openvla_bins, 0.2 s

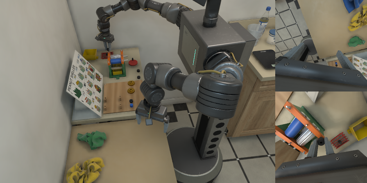R -229 -335 1635, 5 71 70, -91 -26 33, 23. L 63 146 910, 5 71 70, -92 -25 32, 110. Base. Camera 1059, -6 -71 -70

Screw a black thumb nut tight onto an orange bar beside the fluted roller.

128 129 129 128 128 128 0 128 128 128 128 128 128 255 128 128 128
